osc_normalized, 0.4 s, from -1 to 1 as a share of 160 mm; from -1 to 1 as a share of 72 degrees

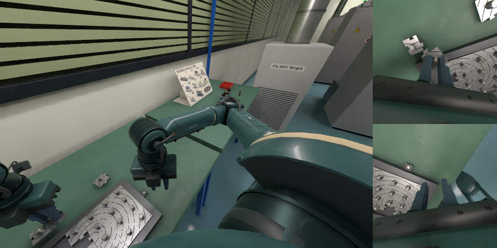R 302 -121 111, 1 0 -100, -60 -80 0, 28. L 439 155 82, 0 0 -100, -33 -95 0, 13. Base. Camera 96 -56 495, 62 -52 -59, -64 -77 0

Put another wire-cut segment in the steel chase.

[0.000, 0.000, 0.000, 0.000, 0.000, 0.000, 0.48, -0.359, -0.157, 0.002, 0.003, 0.000, 0.533, 0.99, 0.000, 0.000, 0.000]
